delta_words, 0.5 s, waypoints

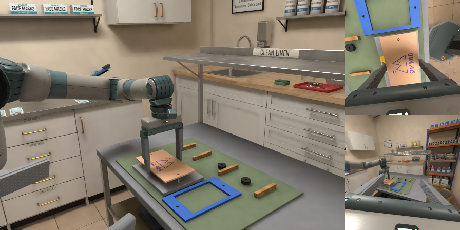R -113 169 251, 52 7 85, 83 21 -52, 128. L -45 419 813, 0 100 0, -84 0 -55, 115. Base. Camera 479, -1 30 95, 100 4 0

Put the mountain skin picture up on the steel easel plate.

R right 0 tipaway 0 L right 1 down 14 tipaway 0 close 10 B500500500
